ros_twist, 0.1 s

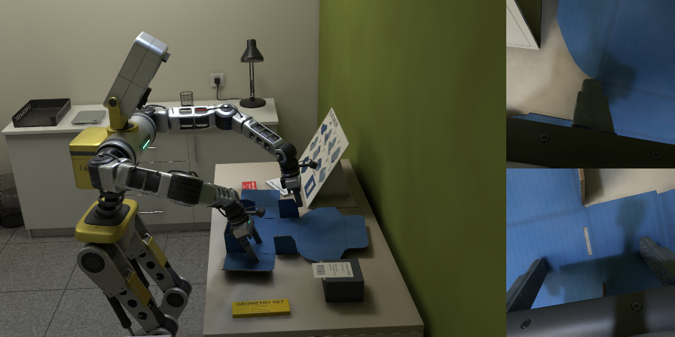R 486 -104 18, 42 1 -91, 3 -100 0, 109. L 619 142 66, 24 0 -97, 3 -100 0, 0. Base. Camera 682 -1720 1059, -11 90 -41, 99 11 -3

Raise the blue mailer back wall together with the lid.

right_twist: {linear: {x: 0.000, y: 0.000, z: 0.000}, angular: {x: 0.00, y: 0.00, z: 0.00}}
right_gripper: {position: 0.110}
left_twist: {linear: {x: -0.050, y: -0.002, z: 0.064}, angular: {x: -0.02, y: -0.08, z: 0.01}}
left_gripper: {position: 0.000}
cmd_vel: {linear: {x: 0.000, y: 0.000}, angular: {z: 0.00}}
